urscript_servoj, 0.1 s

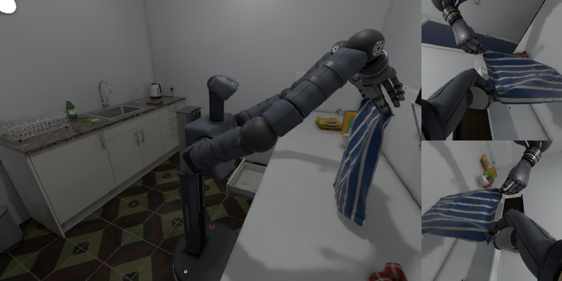R joints 124 22 -75 51 111 -80 -57, 628 -102 1377, 58 0 -81, 7 100 5, 0, tips 15 44 123, 21 47 125, 8 52 127, -13 47 121, -27 49 110. L joints 120 22 -62 51 101 -86 -57, 629 122 1378, 58 -1 -81, -7 100 -6, 0, tips 15 -41 124, 22 -53 126, 3 -46 125, -12 -47 122, -28 -49 109. Torso joints 650. Base. Camera 417 -806 1525, -41 82 -41, 90 44 -1
servoj([2.1702, 0.3925, -1.3025, 0.8964, 1.9318, -1.3973, -0.9963]) # right
rq_move(255) # right
set_thumb([0.015, 0.044, 0.123]) # right
set_index([0.021, 0.047, 0.125]) # right
set_middle([0.008, 0.052, 0.127]) # right
set_ring([-0.013, 0.047, 0.121]) # right
set_little([-0.027, 0.049, 0.110]) # right
servoj([2.0866, 0.3912, -1.0886, 0.8891, 1.7652, -1.4992, -1.0030]) # left
rq_move(255) # left
set_thumb([0.015, -0.041, 0.124]) # left
set_index([0.022, -0.053, 0.126]) # left
set_middle([0.003, -0.046, 0.125]) # left
set_ring([-0.012, -0.047, 0.122]) # left
set_little([-0.028, -0.049, 0.109]) # left
set_torso([0.650])
set_base([0.000, 0.000, 0.0000])

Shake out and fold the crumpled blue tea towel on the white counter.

servoj([2.1699, 0.3934, -1.3023, 0.8973, 1.9299, -1.3966, -0.9963]) # right
rq_move(254) # right
set_thumb([0.020, 0.079, 0.102]) # right
set_index([0.018, 0.026, 0.114]) # right
set_middle([0.005, 0.039, 0.119]) # right
set_ring([-0.013, 0.048, 0.121]) # right
set_little([-0.027, 0.050, 0.110]) # right
servoj([2.0863, 0.3931, -1.0885, 0.8952, 1.7614, -1.4963, -1.0043]) # left
set_thumb([0.021, -0.080, 0.102]) # left
set_index([0.018, -0.026, 0.113]) # left
set_middle([0.005, -0.037, 0.119]) # left
set_little([-0.028, -0.050, 0.109]) # left
